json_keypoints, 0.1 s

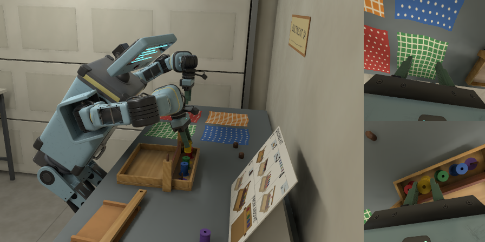R 473 -140 105, 35 -7 -94, -18 -98 0, 30. L 422 274 182, -1 0 -100, -9 -100 0, 59. Base. Camera 601 -1490 662, -11 94 -32, 99 13 3
{"right": {"points": [431.4, -132.4, 217.6, 477.7, -115.8, 105.3, 468.6, -164.8, 105.4]}, "left": {"points": [422.9, 273.8, 302.0, 418.7, 234.5, 181.9, 425.6, 313.5, 182.0]}, "base": [0.0, 0.0, 0.000]}

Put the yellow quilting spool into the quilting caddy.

{"right": {"points": [430.5, -131.7, 209.7, 475.6, -119.8, 97.3, 468.3, -159.2, 97.4]}, "left": {"points": [423.0, 273.8, 301.7, 418.8, 234.5, 181.7, 425.7, 313.5, 181.8]}}
